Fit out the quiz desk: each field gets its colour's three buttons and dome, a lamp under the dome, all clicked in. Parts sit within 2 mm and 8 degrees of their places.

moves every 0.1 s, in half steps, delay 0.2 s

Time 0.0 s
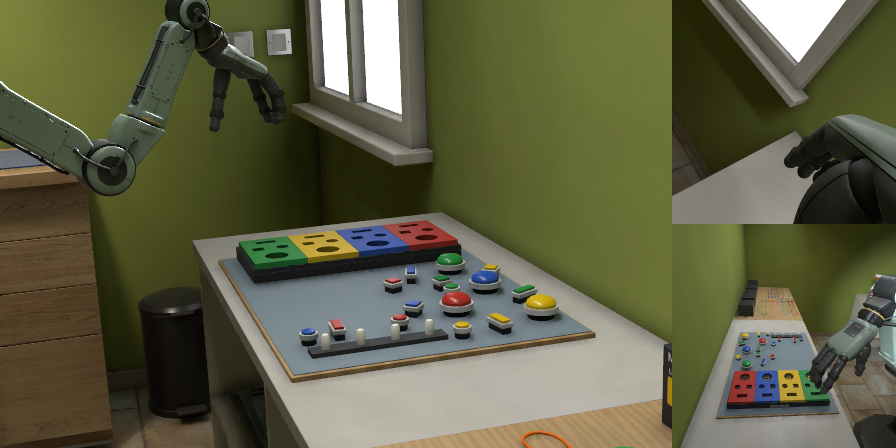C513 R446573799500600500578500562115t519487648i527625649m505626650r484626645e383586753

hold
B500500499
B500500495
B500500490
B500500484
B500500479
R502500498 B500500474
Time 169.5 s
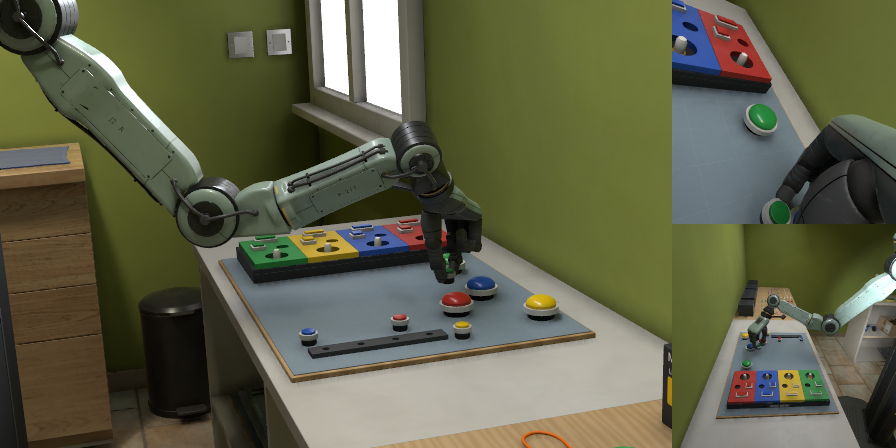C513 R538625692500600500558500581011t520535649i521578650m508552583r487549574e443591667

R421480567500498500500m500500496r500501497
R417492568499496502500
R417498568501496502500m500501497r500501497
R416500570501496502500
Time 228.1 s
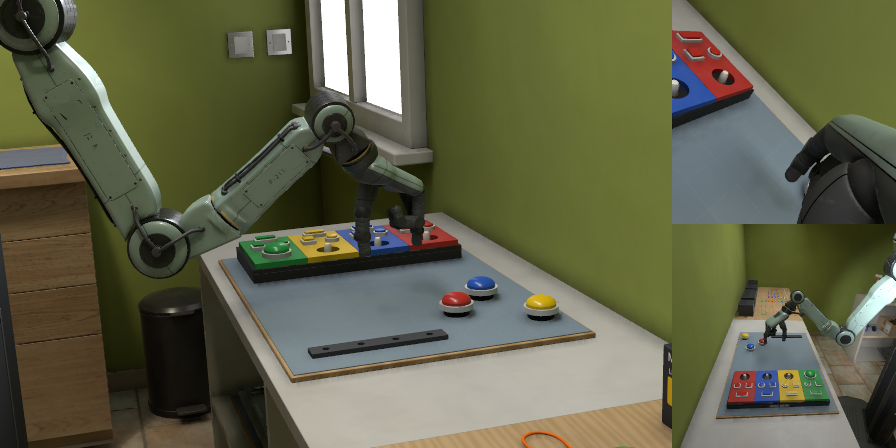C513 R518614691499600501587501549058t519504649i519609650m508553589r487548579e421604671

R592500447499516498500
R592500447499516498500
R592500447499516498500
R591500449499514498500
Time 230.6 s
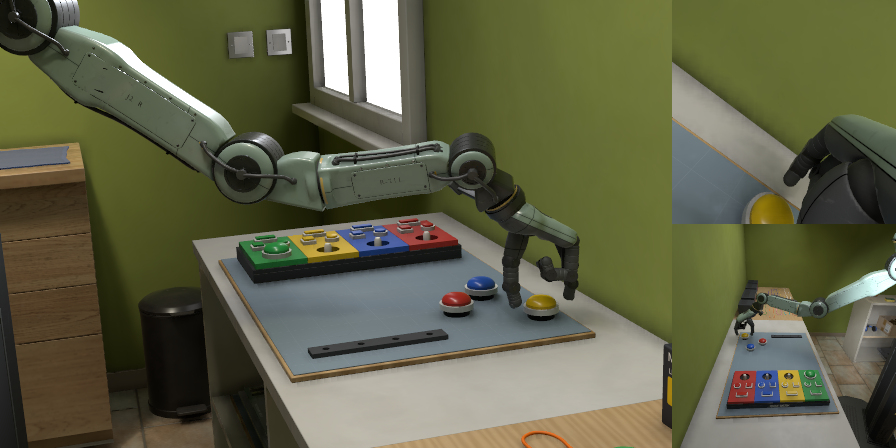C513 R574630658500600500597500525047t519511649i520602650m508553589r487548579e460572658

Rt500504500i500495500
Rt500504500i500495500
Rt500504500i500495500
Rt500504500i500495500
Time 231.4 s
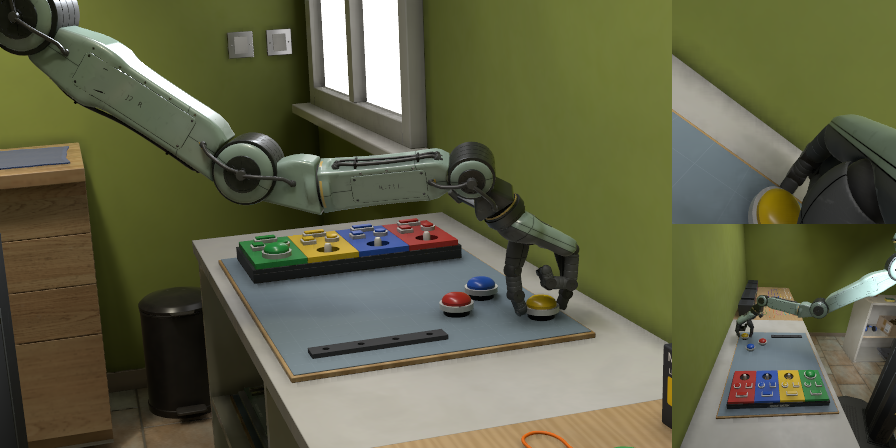C513 R574633658500600500597500525032t519521649i520589650m508553589r487548579e460573658

R499498502t502519497i503481496m500500496r500500496
R499486502t502526495i504475494
R497470503i503477494m500500496r500500496
R486450513498500499500t502527494i503475494m500500496r500500497
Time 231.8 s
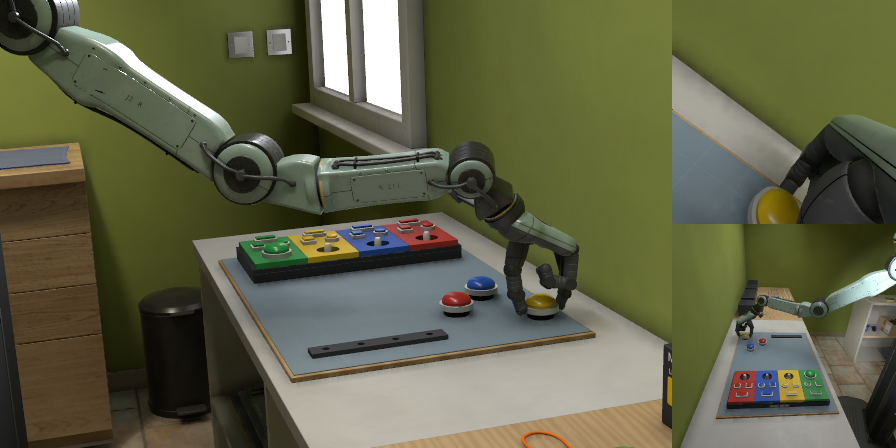C513 R573632658500600500597500525029t520522649i520587650m508553586r487548577e460573658

R474436526m500500496r500500497
R460440541t502526494m500500496r500501497
R446456551498500501500
R438470564m500500496r500501497
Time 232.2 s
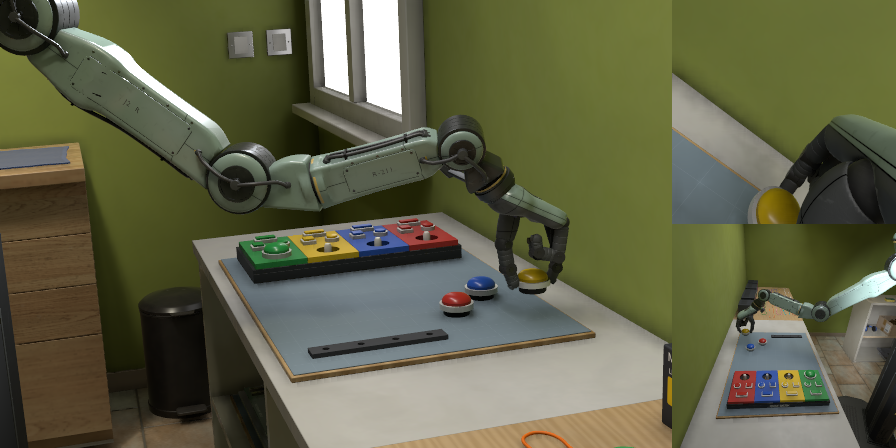C513 R570621662501600499597499525028t519523649i520587650m508553581r487548573e457577660

R430480572496500501500
R424488578496498501500m500501497r500501497
R422496580496498501500
R422500580494500500500
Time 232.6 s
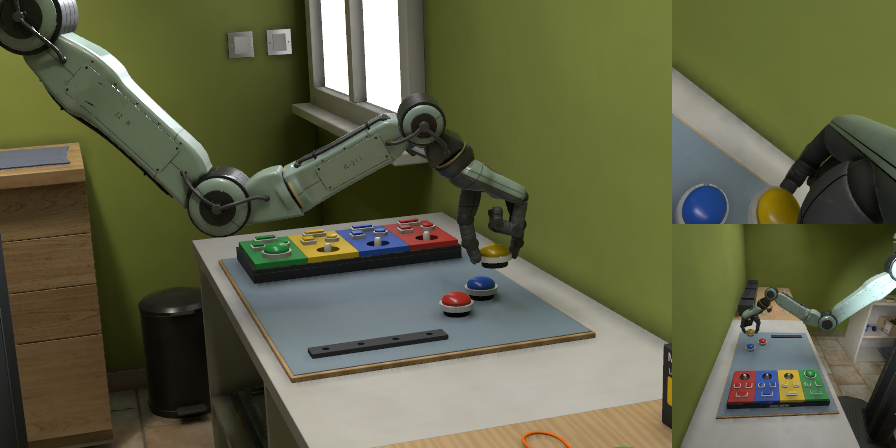C513 R555615676502600496597499525028t519523649i520587650m508553577r487550569e448587667

R422502580494500500500r500501499
R422500580496500501500
R422500580496500501500
R422502580494500500500
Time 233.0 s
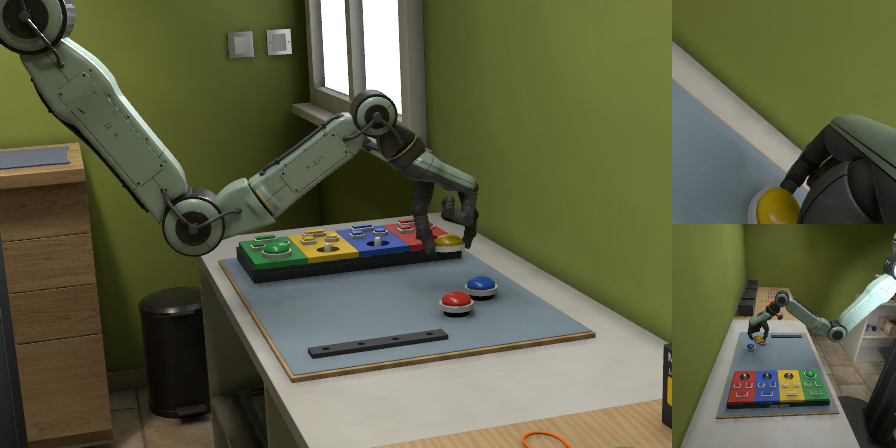C513 R538614693503600492597499525029t519523649i520587650m508554576r487551567e435597675

R422502580494498500500
R422500580494498500500
R423500580494500500500
R423502580496500501500
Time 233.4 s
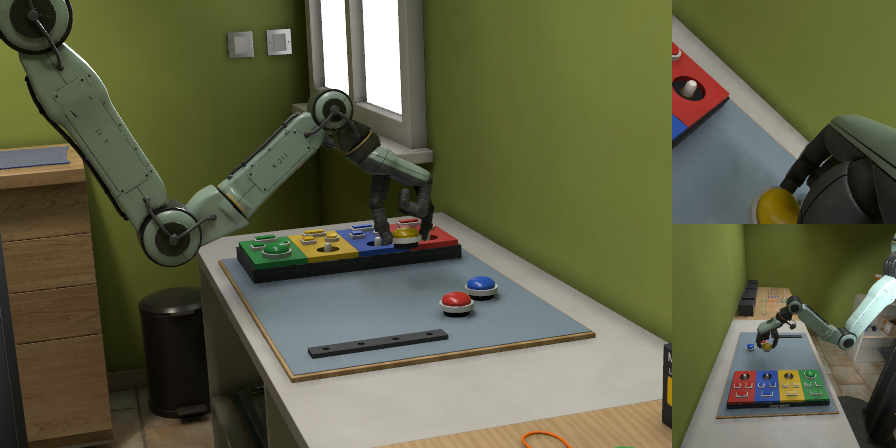C513 R521614710504599488597499525029t519523649i520587650m508554576r487551567e423603682

R422502580496500501500
R422500578496500501500
R422500578
R430506572498498501500
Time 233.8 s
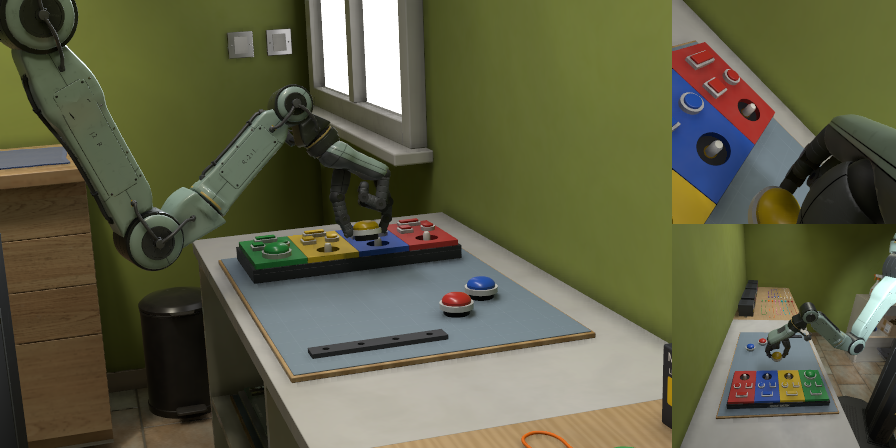C513 R504615728505599484597499525029t519523649i520587650m508554576r487551567e413606688

R442516559
R460524541499500502500
R480526521
R494520507
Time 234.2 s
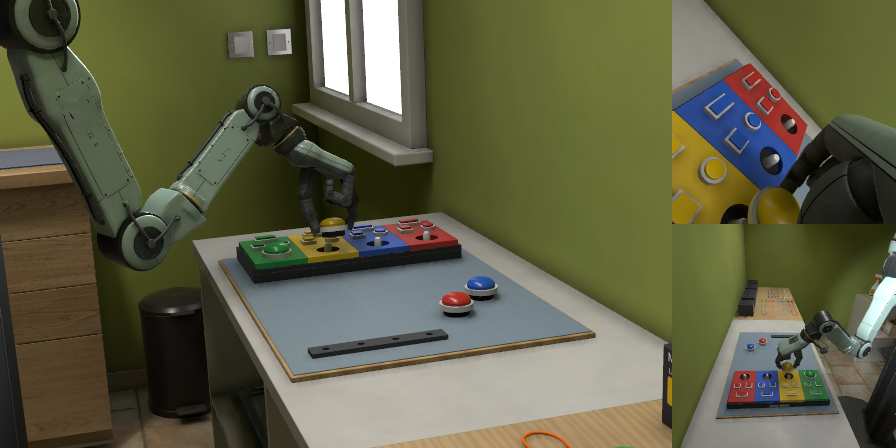C513 R489617742505598482597500525029t519523649i520587650m508554576r487551567e406607692

R500510500
hold
hold
R499506498502500501500
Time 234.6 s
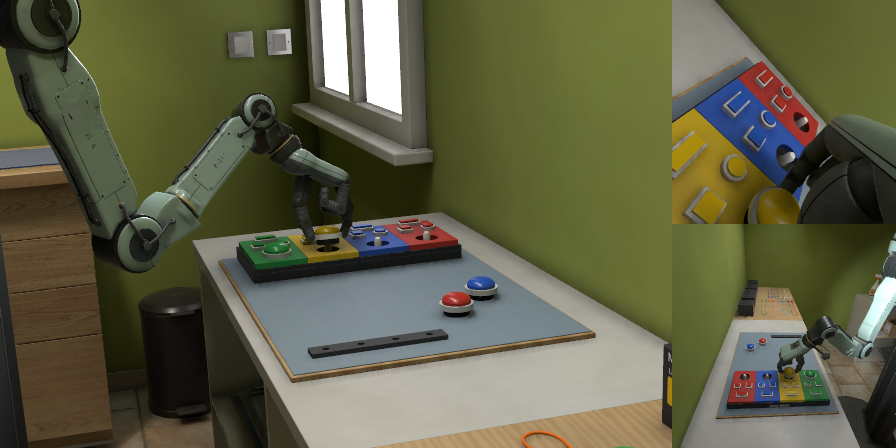C513 R488620743504598482597500525029t519523649i520587650m508554576r487551567e403608692

R499510496
R499512496502500499500
R501512498
R500508500506500502500
